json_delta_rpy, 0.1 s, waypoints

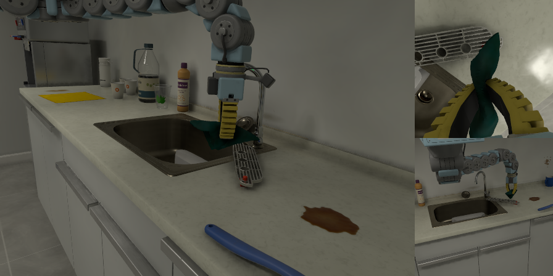R 516 -523 272, 0 0 -100, -56 -83 0, 5. Base. Camera 67 -1006 467, 60 74 -30, 78 -62 5

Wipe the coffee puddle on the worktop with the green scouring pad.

{"arm": {"position": {"x": 0.2, "y": -0.2, "z": 0.2}, "rotation": {"roll": 0.0, "pitch": 0.1, "yaw": 0.3}, "grip": 0.08}, "base": {"forward": 0.0, "left": -61.7, "turn_left": 0.0}}
